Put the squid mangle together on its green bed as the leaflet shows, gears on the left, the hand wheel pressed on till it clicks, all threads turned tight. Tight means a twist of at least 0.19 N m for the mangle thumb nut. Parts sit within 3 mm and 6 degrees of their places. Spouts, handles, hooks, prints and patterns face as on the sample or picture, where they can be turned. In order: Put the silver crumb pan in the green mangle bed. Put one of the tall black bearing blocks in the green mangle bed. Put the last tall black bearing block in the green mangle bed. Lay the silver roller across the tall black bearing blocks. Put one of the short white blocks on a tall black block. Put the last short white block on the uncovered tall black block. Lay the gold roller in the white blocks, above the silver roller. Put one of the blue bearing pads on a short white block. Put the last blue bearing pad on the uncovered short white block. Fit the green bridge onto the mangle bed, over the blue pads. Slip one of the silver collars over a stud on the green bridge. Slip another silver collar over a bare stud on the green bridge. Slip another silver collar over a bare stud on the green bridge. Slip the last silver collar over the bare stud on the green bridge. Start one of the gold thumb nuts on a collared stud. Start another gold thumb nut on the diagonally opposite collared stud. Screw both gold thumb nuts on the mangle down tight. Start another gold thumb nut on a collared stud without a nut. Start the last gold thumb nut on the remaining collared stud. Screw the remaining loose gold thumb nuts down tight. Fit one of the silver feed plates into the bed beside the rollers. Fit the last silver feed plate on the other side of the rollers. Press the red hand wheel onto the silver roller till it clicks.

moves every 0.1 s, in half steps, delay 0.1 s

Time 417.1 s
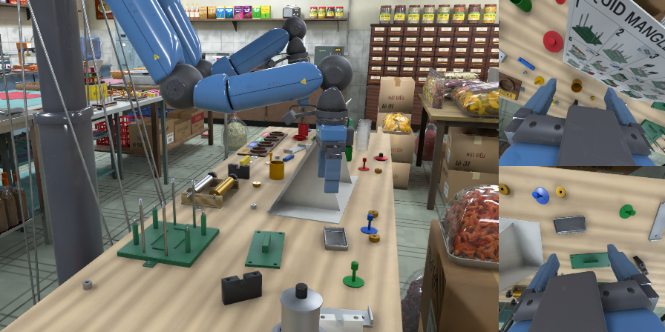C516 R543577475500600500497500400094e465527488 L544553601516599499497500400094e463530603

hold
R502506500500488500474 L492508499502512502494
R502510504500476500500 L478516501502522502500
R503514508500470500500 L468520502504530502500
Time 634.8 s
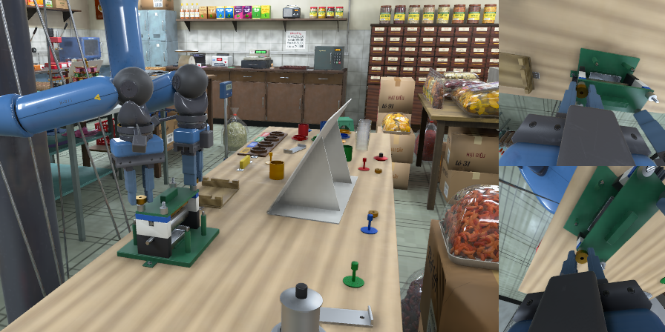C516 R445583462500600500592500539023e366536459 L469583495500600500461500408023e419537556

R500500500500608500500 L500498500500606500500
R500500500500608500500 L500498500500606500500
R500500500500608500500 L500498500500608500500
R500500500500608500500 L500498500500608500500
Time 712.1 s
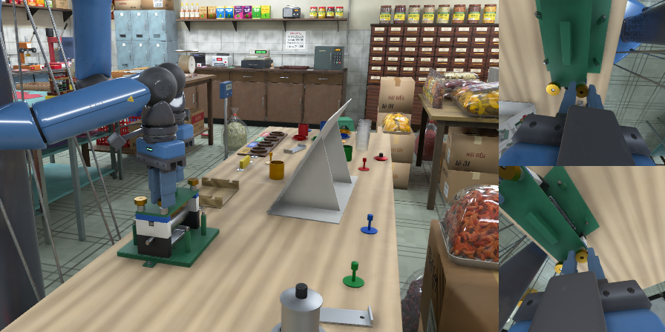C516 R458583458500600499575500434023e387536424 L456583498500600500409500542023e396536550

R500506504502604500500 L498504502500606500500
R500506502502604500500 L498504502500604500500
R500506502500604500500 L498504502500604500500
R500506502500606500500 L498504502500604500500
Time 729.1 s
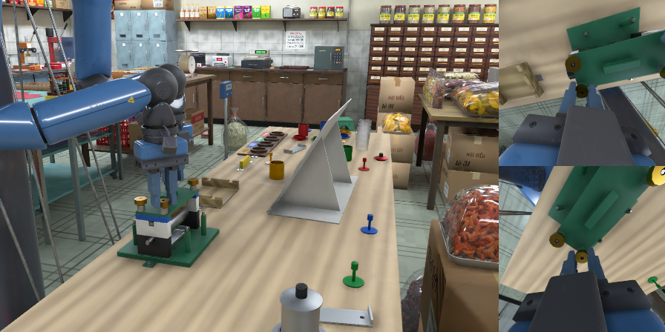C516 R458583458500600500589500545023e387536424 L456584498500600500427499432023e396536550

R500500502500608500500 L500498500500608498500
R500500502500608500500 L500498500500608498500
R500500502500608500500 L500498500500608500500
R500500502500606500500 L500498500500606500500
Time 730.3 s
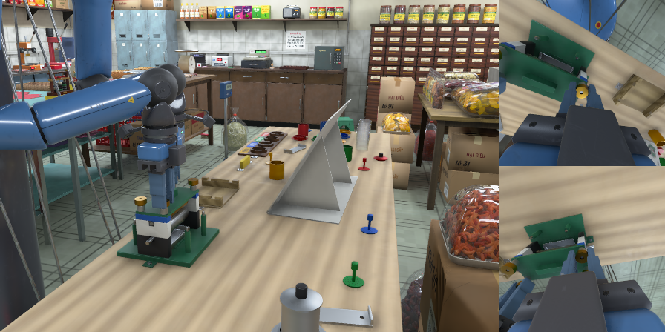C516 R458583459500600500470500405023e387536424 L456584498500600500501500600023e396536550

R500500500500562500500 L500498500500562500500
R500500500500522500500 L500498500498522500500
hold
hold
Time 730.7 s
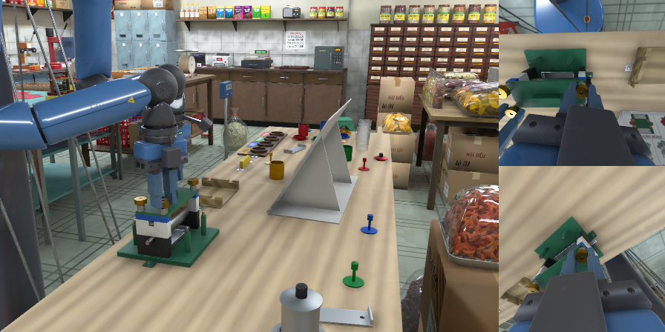C516 R458583459500600500429500429023e387536424 L456584498500600500548500588023e396536550

R500500500500500500510 L500498500500500500510
R500500500500500500508 L500498500500500500508
hold
hold
L500500500
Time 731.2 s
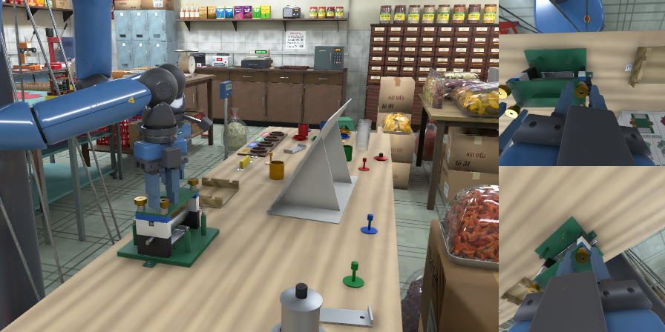C516 R458583459500600500429500430033e387536424 L456583498500600500548500588031e396536550

hold
R500498500500492500500 L500500500500492500500
R500498500500454500500 L500500500500456500500
R500500500500414500500 L500500500500416500500
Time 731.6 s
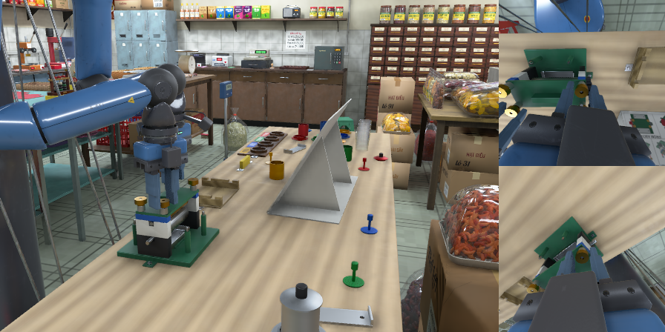C516 R458583459500600500431500428031e387536424 L456583498500600500545500589031e396536550

R500500500500398500500 L500500500500396500500
R500500500500394500500 L500500500500392500500
R500500500500392500500 L500498500500392500500
R500500500500392500500 L500498500500392500500
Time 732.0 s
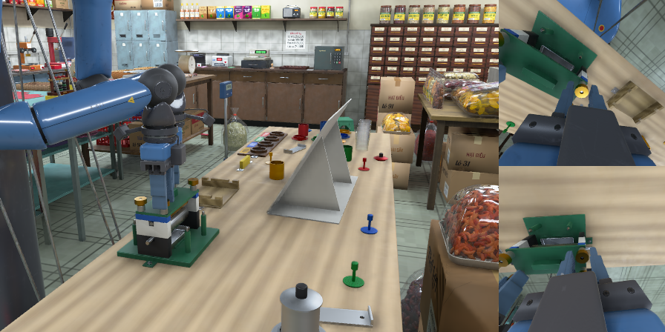C516 R458583459500600500495500400031e387536424 L456584498500600500476500597031e396536550

R500500500500392500500 L500500500500392500500
R500498500500392500500 L500500500500392500500
R500498500500392500500 L500500500500392500500
R500500500500392500500 L500500500500392500500
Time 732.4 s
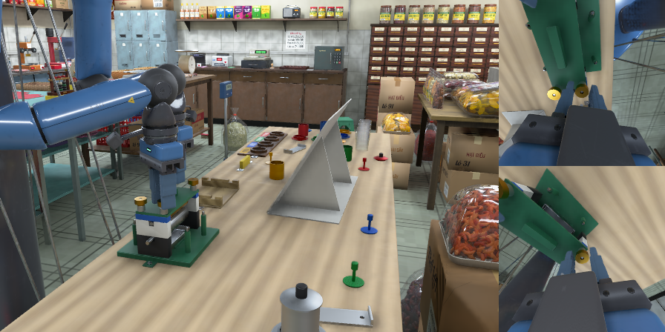C516 R458583459500600500569500428031e387536424 L456583498500600500413500549031e396536550

R500500500500392500500 L498500500500392500500
R500500500500392500500 L498500500500392502500
R500500500500392500500 L500498500500394502500
R500500500500392500500 L500498500500394500500
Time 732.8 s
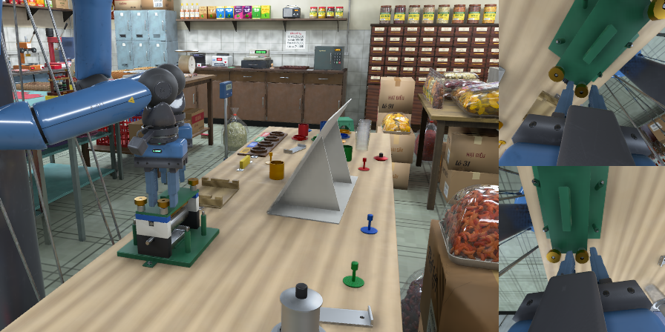C516 R458583459500600500600500501031e387536424 L456584498500600500405500470031e396536550

R500498500500392500500 L500500500500392500500
R500498500500394500500 L500500500500392500500
R500500500500394500500 L500500500500392500500
R500500500500400500500 L500500500500400500500
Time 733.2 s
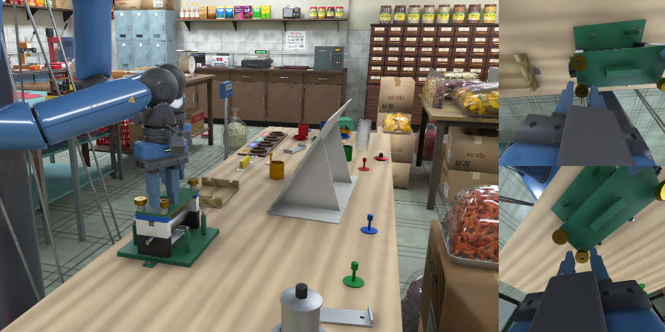C516 R458583459500600500568500573031e387536424 L456583498500600500456500410031e396536550

R500500500500436500500 L500500500500438500500
L500500500500478500500
hold
hold
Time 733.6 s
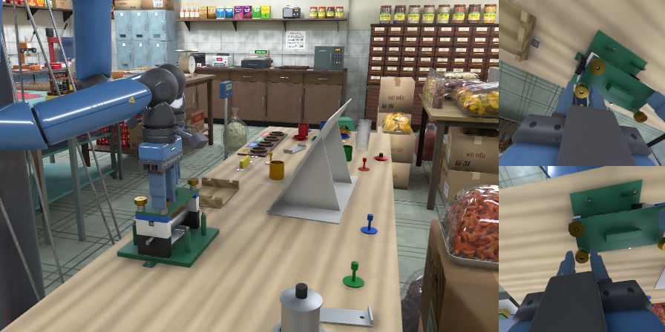C516 R458583459500600500526500597031e387536424 L456584498500600500503500400031e396536550

R500500500500500500469 L500498500500500500469
hold
hold
L500500500
hold
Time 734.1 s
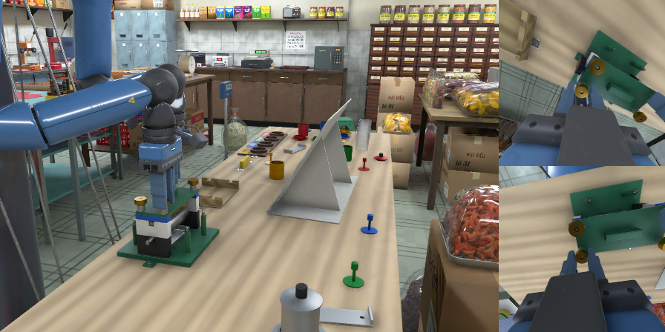C516 R458583458500600500526501597024e387536424 L456583498500600500503500400024e396536550

hold
R500498500502508500500 L500500500500508500500
R500498500502546500500 L500500500500546500500
R498498500500586500500 L500500500500586500500
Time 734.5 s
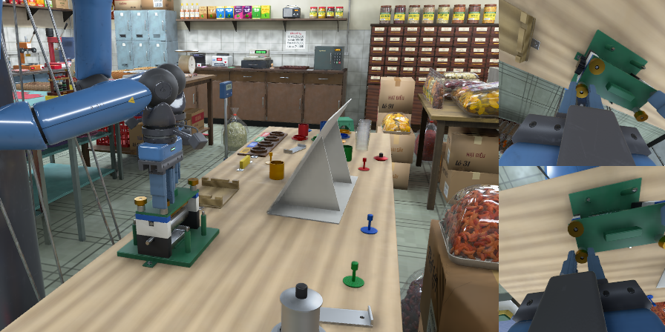C516 R458583458500600500533500595023e387536424 L456583498500600500496500400023e396536550

R498498500500604500500 L500500500500604500500
R500498502500606500500 L500500500500608500500
R500500502500606500500 L500500500500608500500
R500500502500608500500 L500500500500608500500
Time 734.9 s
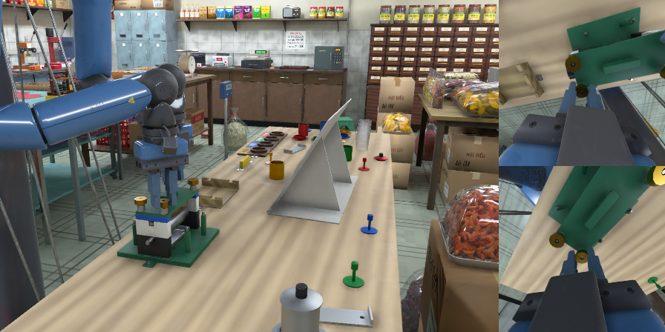C516 R458583458500600500589500545023e387536424 L456583498500600500427500432023e396536550

R500500502500608500500 L500500500500608500500
R500500502500608500500 L500500500500608500500
R500500502500608500500 L500500500500608500500
R500500502500608500500 L500500500500606500500
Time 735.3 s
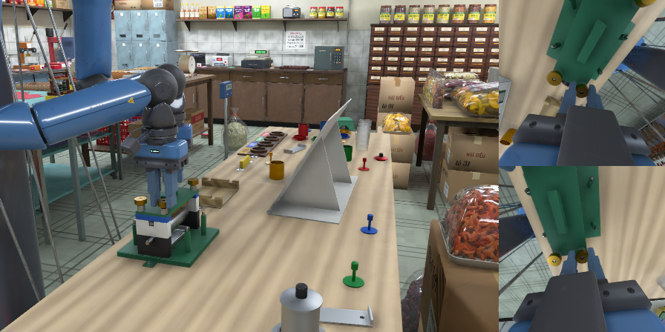C516 R458583458500600500594500466023e387536424 L456583498500600500400500506023e396536550

R500500502500608500500 L500500500500608500500
R500500502500608500500 L500500500500608500500
R500500502500608500500 L500500500500608500500
R500500502500608500500 L500500500500608500500
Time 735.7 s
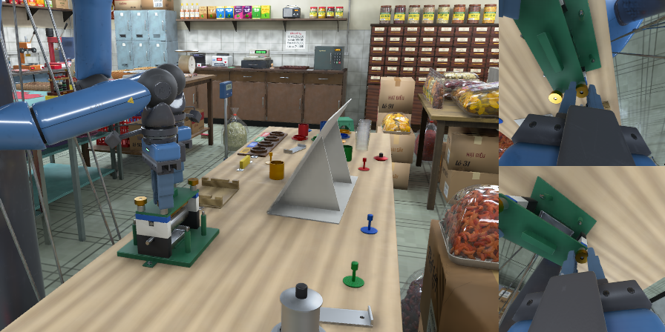C516 R458584458500600500549500413023e387536424 L456584498500600500428500570023e396536550

R500500502500608500500 L500500500500608500500
R500500500500608500500 L500500500500608500500
R500500500500606500500 L500500500500608500500
R500500500500600500500 L500500500500600500500
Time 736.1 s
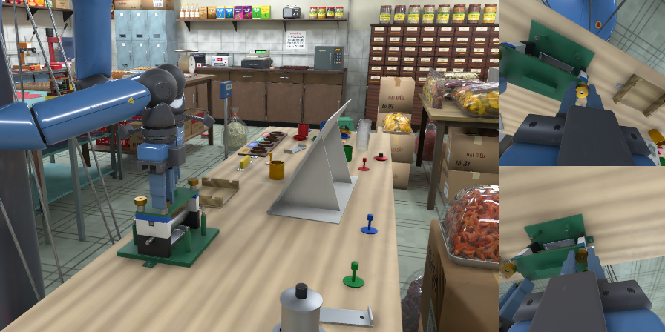C516 R458584459500600500470500405023e387536424 L456584498500600500501500600023e396536550

R500500500500562500500 L500500500500562500500
R500500500500522500500 L500498500500522500500
hold
hold
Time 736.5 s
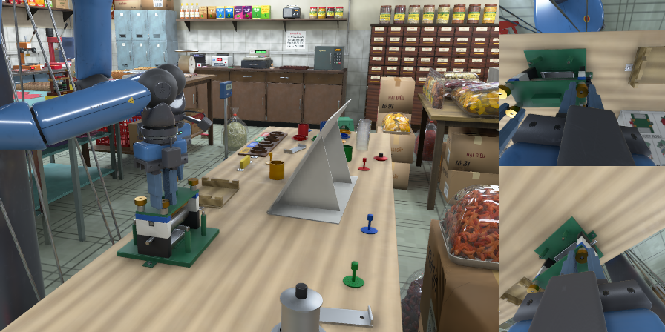C516 R458584459500600500429500429023e387536424 L456584498500600500548500588023e396536550

R500500500500500500510 L500498500500500500510
R500500500500500500508 L500498500500500500508
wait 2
L500500500
hold
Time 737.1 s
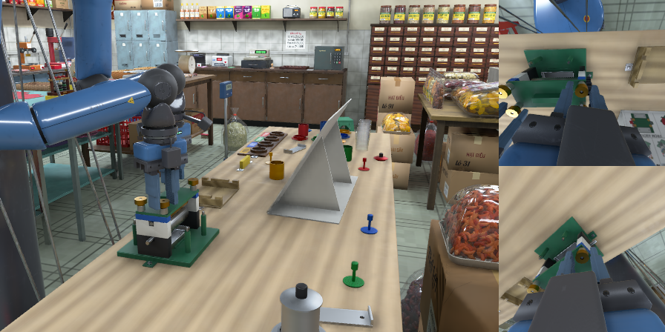C516 R458584459500600500429500429031e387536424 L456583498500600500548500588033e396536550

R500498500500492500500 L500500500500492500500
R500498500500456500500 L500500500500454500500
R500500500500416500500 L500500500500416500500
R500500500500396500500 L500500500500396500500
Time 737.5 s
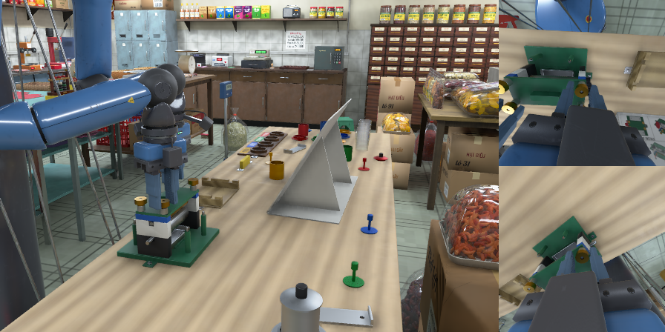C516 R458583459500600500434500425031e387536424 L456583498500600500542500591031e396536550

R498500500500392500500 L500500500500392500500
R498500500500392500500 L500500500500392500500
R500500500500392500500 L500500500500392500500
R500500500500392500500 L500500500500392500500
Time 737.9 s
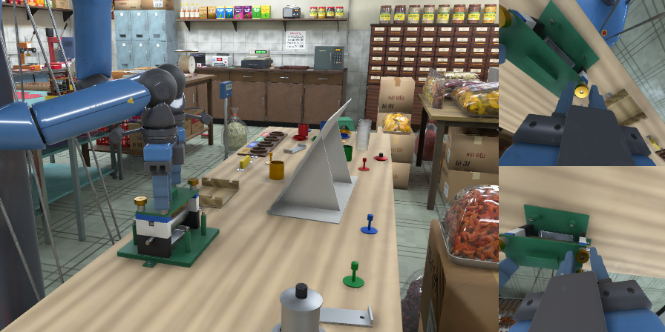C516 R458584459500600500515500401031e386535424 L456584498500600500457500590031e396536550

R500498500500392500500 L500498500500394500500
R500498500500392500500 L500498500500392500500
R500500500500392500500 L500500500500392500500
R500500500500392500500 L500500500500392500500
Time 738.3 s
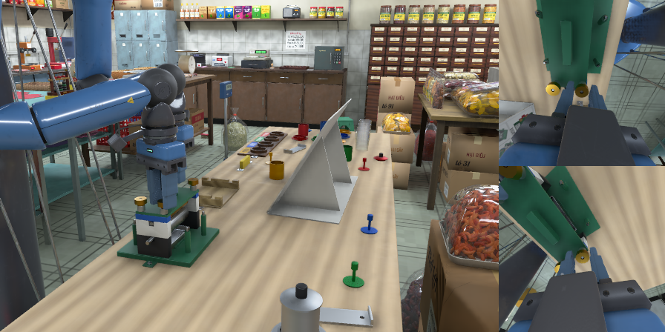C516 R458583459500600500582500443031e387536424 L456583498500600500405500531031e396536550

R500500500500392500500 L500500500500392500500
R500500500500392500500 L500500500500392500500
R500500500500394500500 L500500500500394500500
R500500500500394500500 L500500500500392500500
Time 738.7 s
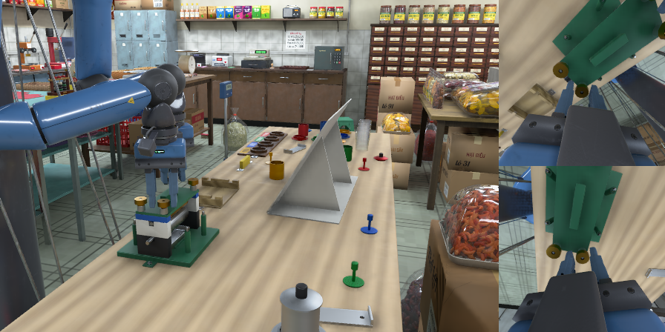C516 R458584459499600500598500521031e387536424 L456584498500600500412500452031e396536550

R500500500500392498500 L500498500500392500500
R500498500500392498500 L500498500498392500500
R500498500500400500500 L498500500498400500500
R500500500500438500500 L498500500500438500500
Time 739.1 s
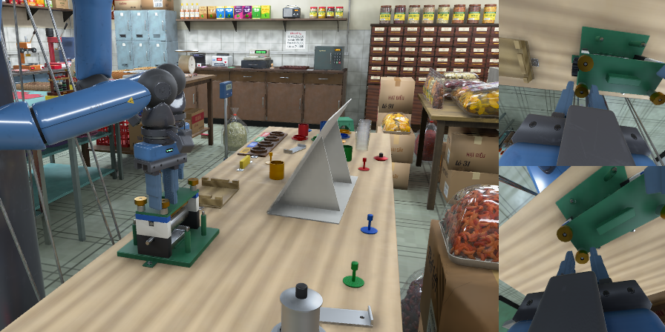C516 R458584459500600500552500585031e387535424 L456583498500600500475500403031e396536550

R500500500500478500500 L500500500500478500500
hold
hold
R500500500500500500469 L500500500500500500469
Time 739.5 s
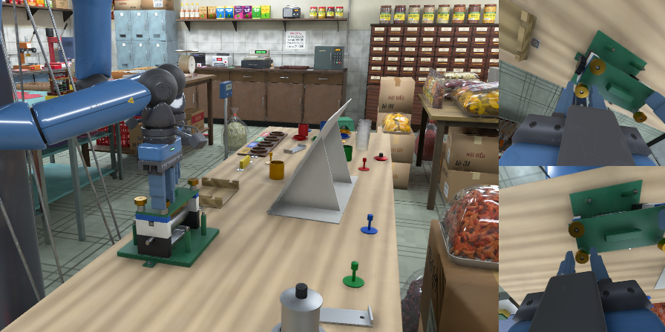C516 R458584459500600500526500596031e387536424 L456584498500600500503500400031e396536550

hold
hold
hold
hold
hold
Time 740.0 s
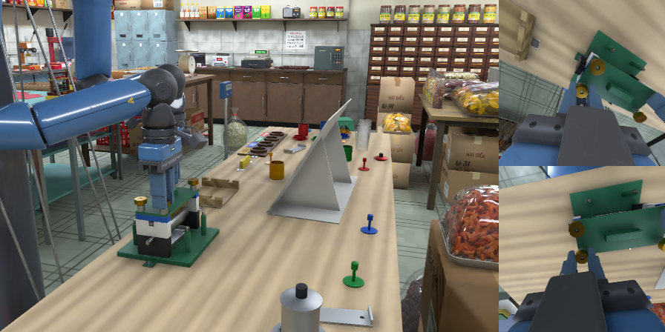C516 R458584459500600500526500597024e387536424 L456584498500600500503500400023e396536550

R500500500500508500500 L500498500500508500500
R500500500500546500500 L500498500500546500500
R500500500500586500500 L500498500500586500500
R500500500500604500500 L500500500500604500500
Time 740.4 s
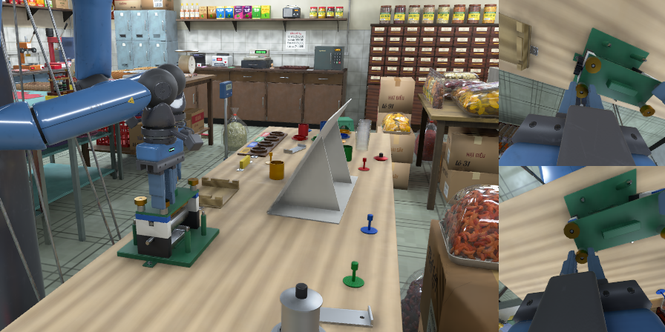C516 R458584459500600500540500592023e387536424 L456584498500600500488500401023e396536550

R500500500500606500500 L500500500500608500500
R500500500500608500500 L500500500500608500500
R500500500500608500500 L500500500500608500500
R500500500500608500500 L500500500500608500500
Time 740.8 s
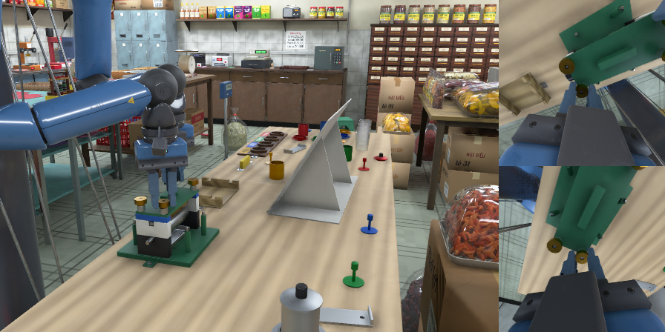C516 R458584459500600500597500526023e387536424 L456584498500600500415500447023e396536550

R500500500500608500500 L500500502500608500500
R500500500500608500500 L500500502500608500500
R498500500500608500500 L500500502500608500500
R498500500500608500500 L500500502500608500500
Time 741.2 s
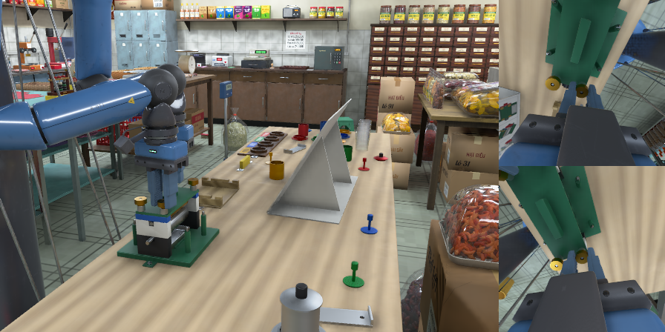C516 R458584459500600500585500447023e387536424 L456584498500600500403500526023e396536550

R498500500500608500500 L500500500500606498500
R498500500500608500500 L500500500500606500500
R498500500500608500500 L500500500500608500500
R498500500500606500500 L500500500498608500500
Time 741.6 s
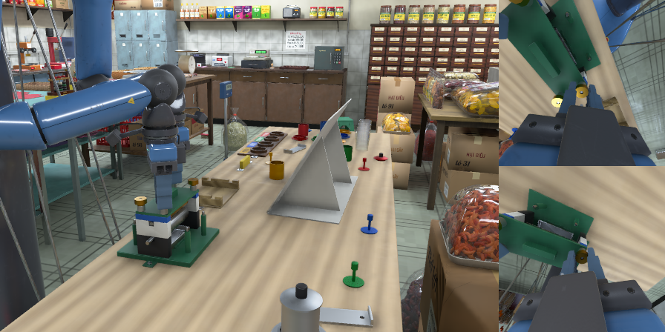C516 R458584459500600500520500402023e387536424 L456584498500600500452500588023e396536550

R498500500500606500500 L502500500498608500500
R498500500500608500500 L502500500500608498500
R498500500500602500500 L502500500500600498500
R498500502500562500500 L502500500498562500500
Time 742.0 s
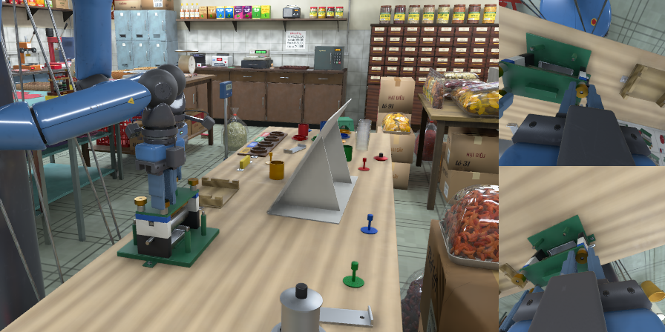C516 R458584458500600500451500413023e387536424 L456584498500600500521500598023e396536550

R498500502500522500500 L500500500498522500500
hold
hold
R498500502500498500510 L500500500500500500510
R498500502500498500508 L502500500500500500508
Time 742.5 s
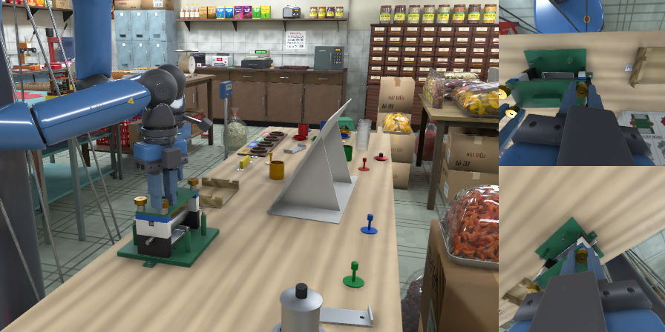C516 R458584458500600500429500430023e387536424 L456584498500600500548500588023e396536550

hold
L500500500
hold
hold
